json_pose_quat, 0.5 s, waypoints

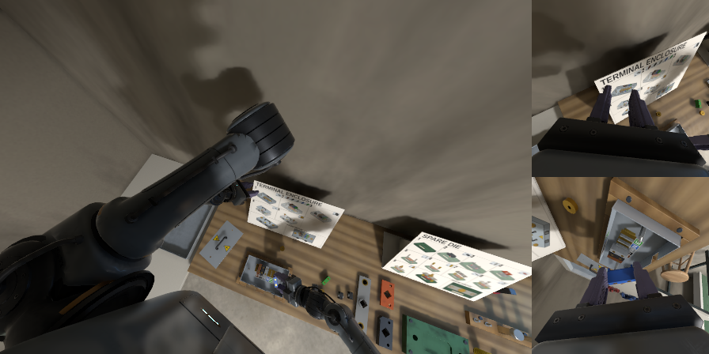R 176 -59 105, -11 65 -76, -65 -62 -43, 45. L 396 231 337, 61 -25 -75, -36 -93 1, 32. Base. Camera 210 35 1018, 35 24 -90, 57 -82 0
{"right": {"position": [0.176, -0.059, 0.105], "rotation": [0.305, -0.884, 0.311, 0.169], "gripper": 0.045}, "left": {"position": [0.396, 0.231, 0.337], "rotation": [0.070, 0.920, -0.170, 0.347], "gripper": 0.032}, "base": [0.000, 0.000, 0.000]}

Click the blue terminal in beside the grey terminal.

{"right": {"position": [0.178, -0.027, 0.092], "rotation": [0.207, -0.758, 0.560, 0.262], "gripper": 0.035}, "left": {"rotation": [0.071, 0.920, -0.171, 0.347]}}
